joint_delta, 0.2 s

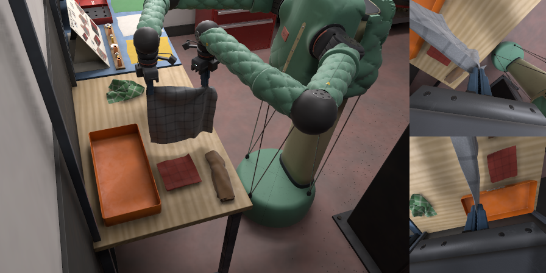R joints 92 13 -81 86 -89 98 -107, 796 137 1168, 0 2 -100, -1 100 2, 2. L joints 110 47 -100 128 103 -86 -161, 584 136 1167, 0 0 -100, -87 -49 0, 2. Torso joints 733. Base. Camera 966 1176 2011, -25 -65 -72, -95 31 5

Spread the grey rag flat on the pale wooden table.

R486518499515492485496498 L492482489500486516515498 B500500500
